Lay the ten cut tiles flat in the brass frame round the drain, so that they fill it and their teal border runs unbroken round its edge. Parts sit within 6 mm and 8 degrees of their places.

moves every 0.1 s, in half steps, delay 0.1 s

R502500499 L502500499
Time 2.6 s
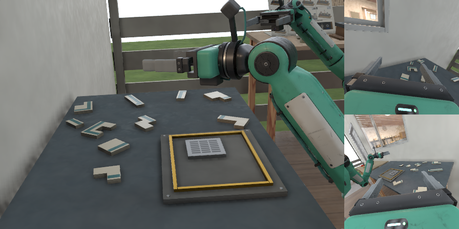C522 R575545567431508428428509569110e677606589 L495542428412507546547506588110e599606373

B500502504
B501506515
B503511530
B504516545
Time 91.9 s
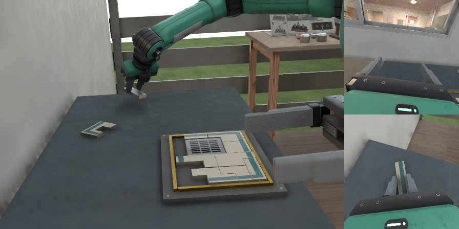C522 R465592549466580550583500556028e552525578 L523542332400508498498506600110e639607334

R521494450500462500500
R522496447500460500500
R520494448498460501500
R520496448498460501500
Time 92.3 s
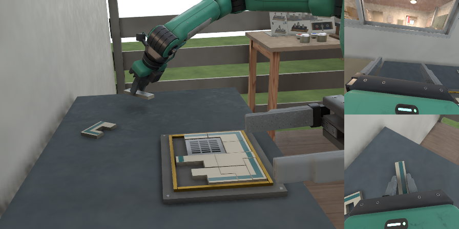C522 R469590538454579539564500576028e555523581 L523542332400508498498506600110e639607334

R520496448500460500500
R522496447500460500500
R521496450500460500500
R520496448500460500500e510492508
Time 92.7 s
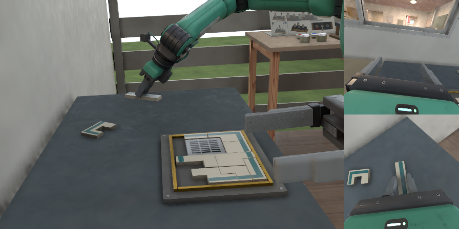C522 R473590527444579524539500592028e559522584 L523542332400508498498506600110e639607334

R522498447500460500500e507492507
R522498447500460500500e509492506
R521500450499460498500
R520498448499460498500
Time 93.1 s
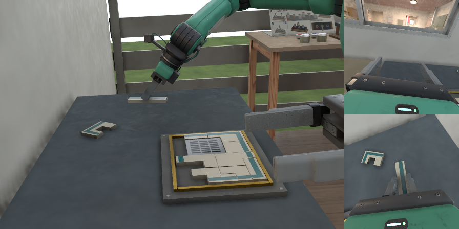C522 R477589516440579507511499599028e560521585 L523542332400507498498506600110e640606334

R520498448498460501500
R522498447498460501500
R523500449500462500500e500494500
R520500448500460500500e494488494 Le499502498
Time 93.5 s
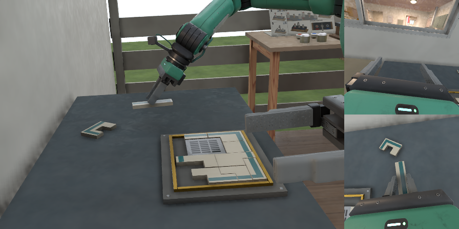C522 R481589505441580489481500598028e561521586 L523542332400508498498506600110e640606334

R520500448500460500500e495490496
R520498448500460500500e490490492 Le502496503
R523502449500460500500e489492490
R520500448500460500500e484488486
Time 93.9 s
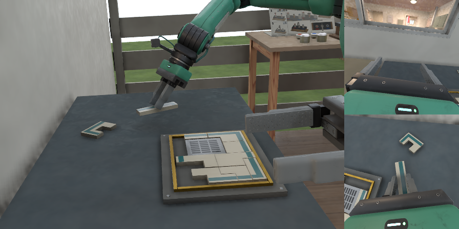C522 R485589494447580472453500588028e560519585 L523542332400508498498506600110e639607334

R521504450500460500500e484490486 Le500500500
R520502448498462501500e481490481
R521504450500462500500
R520500448500460500500
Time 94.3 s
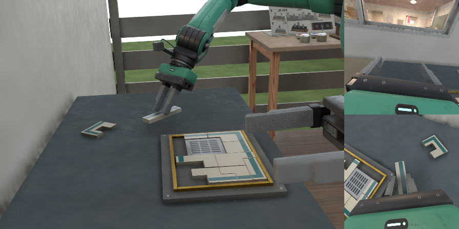C522 R489590483457580458430500571028e557517582 L523542332400508498498506600110e640607334

R520502448500460500500
R520504448500460500500
R520504448500460500500
R523504449498460501500
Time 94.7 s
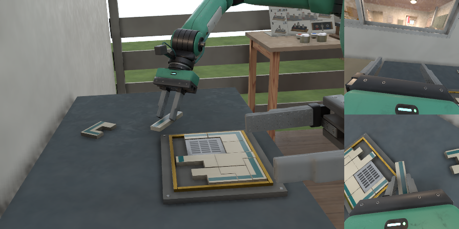C522 R493590471471580448412500548028e552516576 L523542332400508498498506600110e640606334

R523504449498460501500
R520504448500460500500
R519504451500460500500
R518504456500464500500
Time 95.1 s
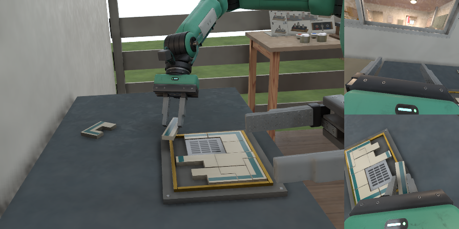C522 R498591460488580441402500520028e546520570 L523542332400508498498506600110e640606334

R515508463498470501500
R512516474498480501500
R509518485500488500500
R505510492
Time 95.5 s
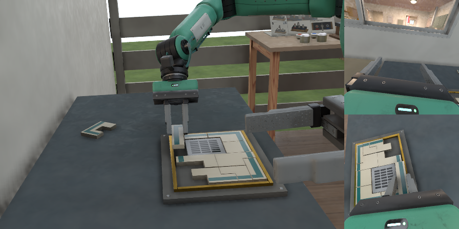C522 R501594452502580440400500497028e542527563 L523542331400508498498506600110e640606334

hold
hold
hold
R501502502
R500506500
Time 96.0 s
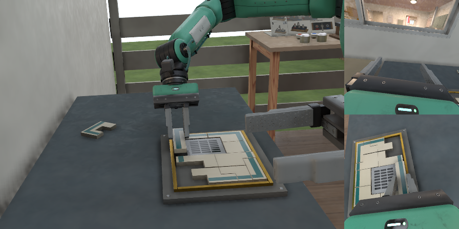C522 R501594451503580440400500496028e542527563 L523542332400508498498506600110e640606334

R502508499e496498493
R502508499
R502506499
R503506498
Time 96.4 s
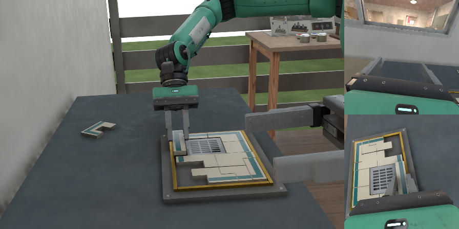C522 R501596451503580440400500496028e541527562 L523542331400508498498506600110e640606334

R503504498
R506504499
R504506500
R503508501
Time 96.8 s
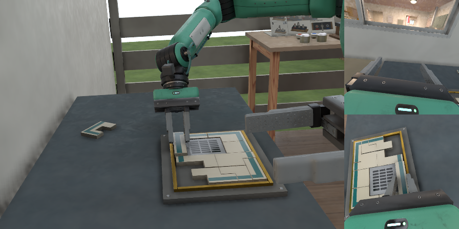C522 R502597450503580440400500496028e541527562 L523542331400508498498506600110e640606334

R501508502
R501506502
hold
R502502499
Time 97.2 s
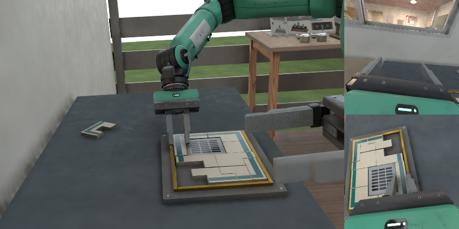C522 R501598451503580440400500496028e541528562 L523542332400508498498506600110e640606334

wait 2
R502502499501500502517
hold
R503502501
hold
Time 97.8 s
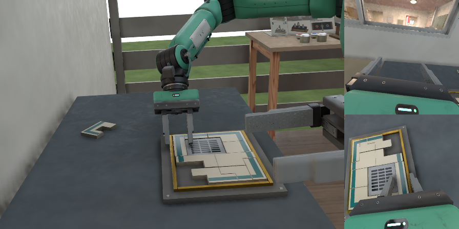C522 R501598450502580440400500496044e541528562 L523542332400508498498506600110e640606334

R503498501
R503482501
R498468504
R482464513499504498500
R463470527499510498500
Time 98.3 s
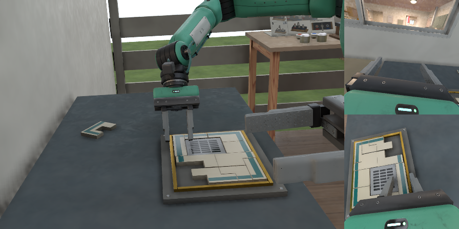C522 R501594451502580440400500496045e542526563 L523542331400508498498506600110e640606334

R441478541498516501500
R428486551498520501500
R420490556498522501500
R413492560498522501500e503498505
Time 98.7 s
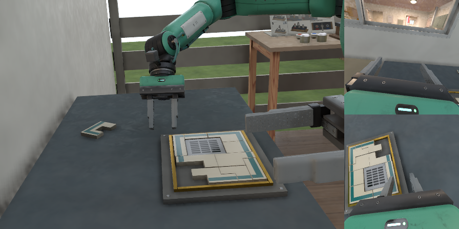C522 R490590458496580439400500506045e543525565 L523542332400508498498506600110e640606334

R410494564498524501500
R412498563499524503500
R411506561499524503500
R411512561500524500500
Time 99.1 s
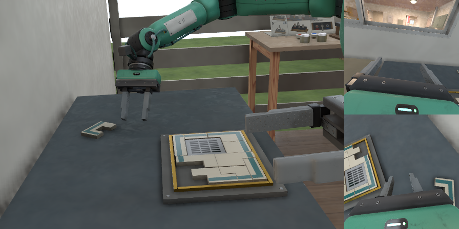C522 R470589471486579440403500523045e544526566 L523542331400508498498506600110e640606334

R411516561500524500500
R414520559499522503500
R423524554499520503500
R436526544499518503500
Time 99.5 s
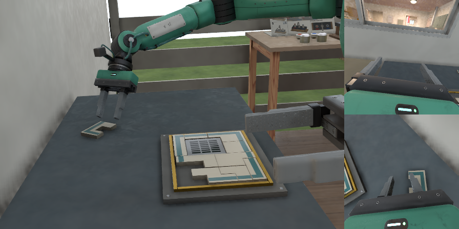C522 R449592485475578443409500541045e541531561 L523542332400508498498506600110e640606334

R453526531498514501500
R470522520501508502500
R487512510501504502500
hold
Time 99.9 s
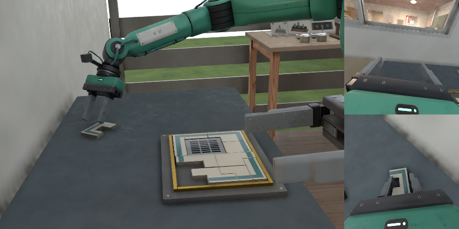C522 R440597491470578445412500548045e540535558 L523542332400508498498506600110e640606334

hold
hold
hold
R503510501
R504518500
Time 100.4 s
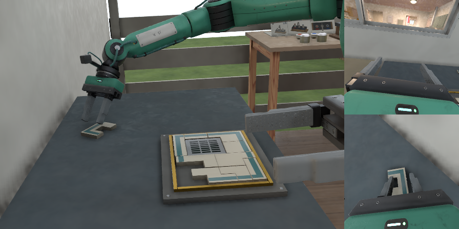C522 R440598491469578445413500548045e540535558 L523542332400508498498506600110e640606334

R504520500
R502516499
hold
hold
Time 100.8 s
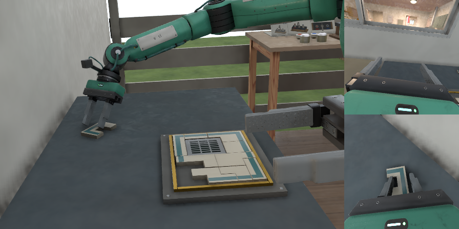C522 R440601491469578445413500548045e540537557 L523542332400508498498506600110e640606334

hold
R503500501
hold
R503500501500500500472
hold
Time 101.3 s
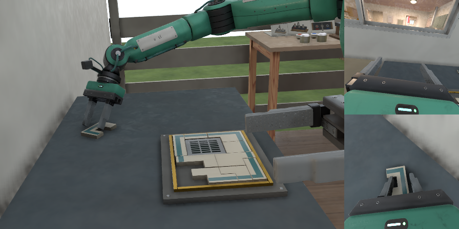C522 R440602491469578445413500548045e540537557 L523542332400508498498506600110e640606334

hold
hold
R503490501
R503474501e498480504
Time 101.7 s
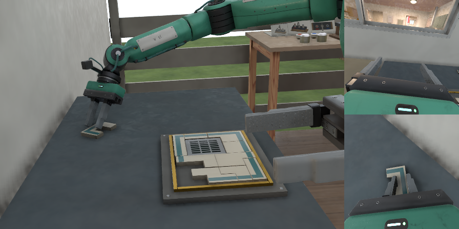C522 R440601491469578445413500548028e540537557 L523542332400508498498506600110e640606334

R509462492500498500500e500470507
R520456476500494500500
R535460458500492500500
R551468441500488500500
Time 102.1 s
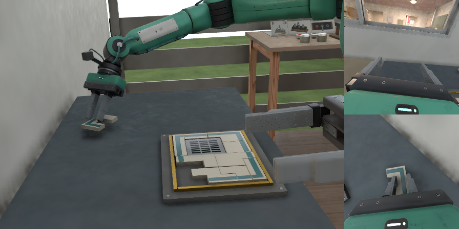C522 R443594488471578445411499546028e540532559 L523542332400508498498506600110e640606334

R562480429500484500500
R567486422500482500500
R570490415499482498500
R572492414499482498500
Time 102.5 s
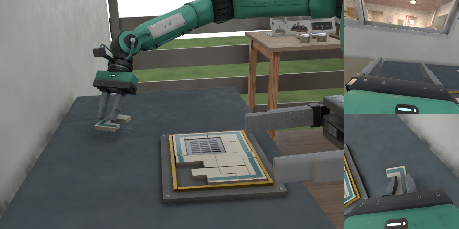C522 R456590473477578442407499536028e540527560 L523542332400508498498506600110e640606334

R573494416498482501500
R573498416498482501500
R571500417500482500500e483488473
R571500417500482500500e483486468 Le500500500
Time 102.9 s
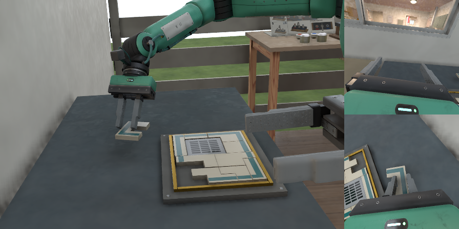C522 R473589452486578439402499522028e538525556 L523542332400508498498506600110e639607333

R571502417500482500500
R571502417500482500500
R573510416499482498500
R572506414499482498500
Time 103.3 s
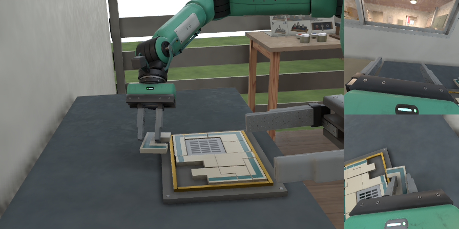C522 R486590437493578438401499510028e535524550 L523542332400508498498506600110e640606334

R567508422500482500500
R560510430500484500500
R547514446500488500500
R534520463500492500500
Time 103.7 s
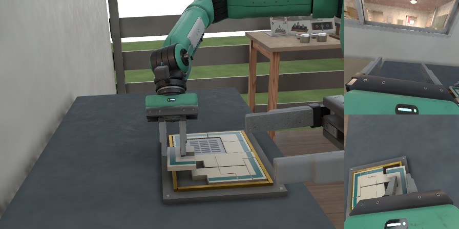C522 R500592419501578438400500497028e531525537 L523542331400508498498506600110e640606334

R521516480e495506480
R509508492e498498492 Le500500500
R503500498498500501500
hold
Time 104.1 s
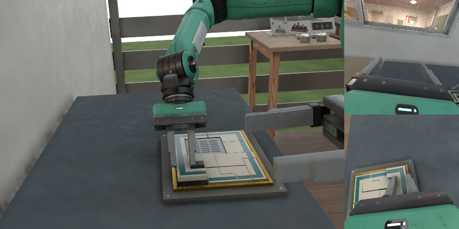C522 R503595417502578438400500496028e530525535 L523542332400508498498506600110e640606335

R501498502
R502502503
R501506502
R501510502
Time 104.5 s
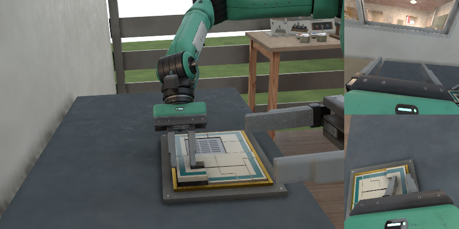C522 R503595417502578437400500496028e530526535 L523542331400508498498506600110e640606334

R504510502
R504508502
R501506502
R500504500
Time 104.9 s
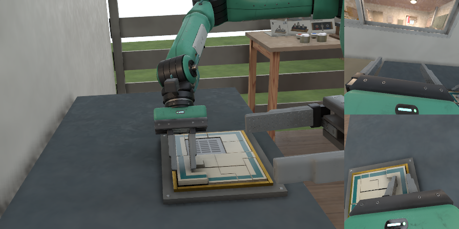C522 R503597417502578437400500496028e530527535 L523542331400508498498506600110e640606334

R500502500
hold
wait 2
R501500502500498500527
hold
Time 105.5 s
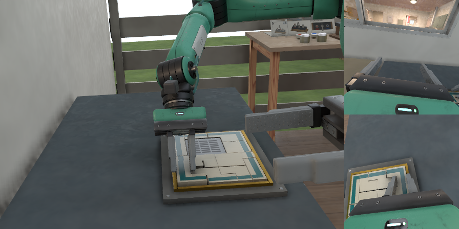C522 R503597417502578437400500496028e530527535 L523542331400508498498506600110e640606334

R503500501
hold
R503492501
R501476502500502500500
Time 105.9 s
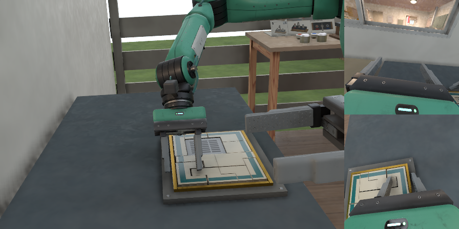C522 R503597417503578437400500495055e530528535 L523542331400508498498506600110e640606334

R506466506500504500500
R516468511500508500500
R529472520503514501500
R537472529504518500500
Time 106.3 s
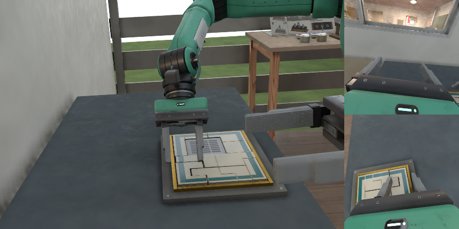C522 R505591418500578437400500499055e531520538 L523542331400508498498506600110e640606334

R542460535504524500500
R549444538503526498500
R552430539503526498500e527404525
R553426540504528500500e533408527
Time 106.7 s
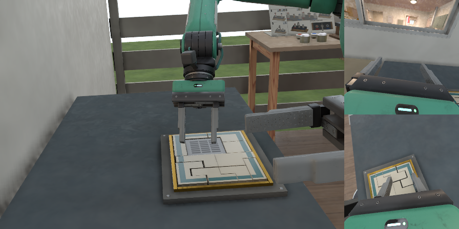C522 R512583424491580440401500514055e533507542 L523542331400507498498506600110e640606334

R549432538504526500500e533426527
R542440535503524498500e531442528
R533452527502520496500
R525466518503514498500
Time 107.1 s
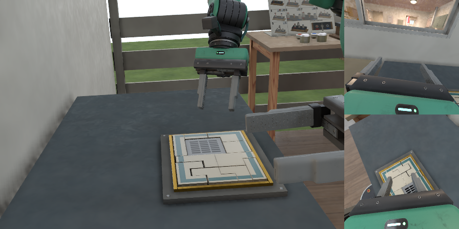C522 R522568433480581445406499533055e540490549 L523542331400507498498506600110e640606334

R515480509
hold
hold
hold
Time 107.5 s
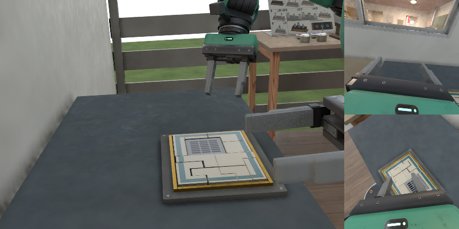C522 R525563435477582447408500539055e543486551 L523542331400508498498506600110e640606334

hold
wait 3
R501500502500502500500
hold
hold
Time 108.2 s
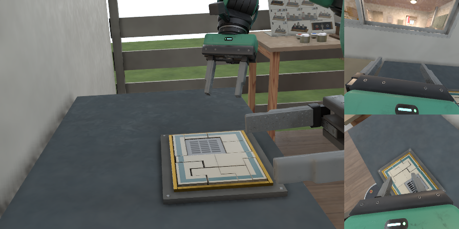C522 R525563435477582448408500540055e543486550 L523542331400508498498506600110e640606334

hold
hold
hold
hold
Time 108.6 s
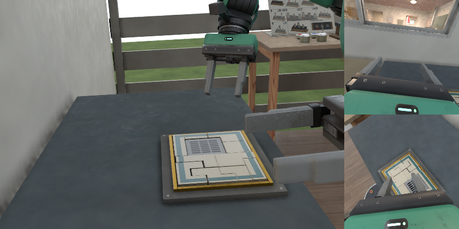C522 R525563435477582448408500540055e543486550 L523542331400508498498506600110e640606334

hold
hold
hold
hold
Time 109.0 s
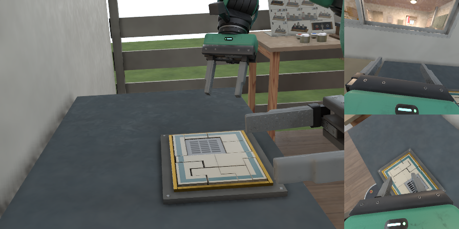C522 R525563435477582448408500540055e543486550 L523542331400508498498506600110e640606334

done
